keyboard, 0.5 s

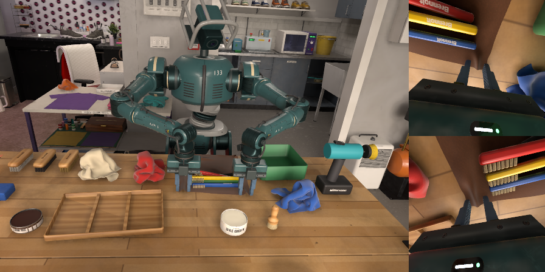R -42 591 820, 0 100 0, 100 0 3, 29. L 180 591 814, 0 100 0, 100 0 3, 29. Base. Camera 604, 2 43 90, 100 -6 0

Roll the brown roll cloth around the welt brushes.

R> d3 r1 x8 L> a3 x8
